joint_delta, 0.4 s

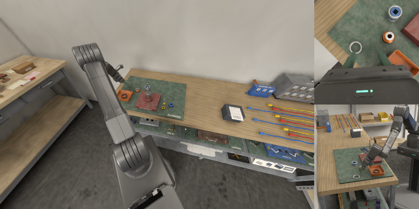R joints -3 64 61 -35 59 -75, 729 -134 80, 5 -49 -87, -99 -12 1, 65. Torso joints 532. Base. Camera -99 -35 708, 56 -29 -77, -46 -89 0

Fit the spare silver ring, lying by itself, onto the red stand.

R523573363514538444500 B500500500
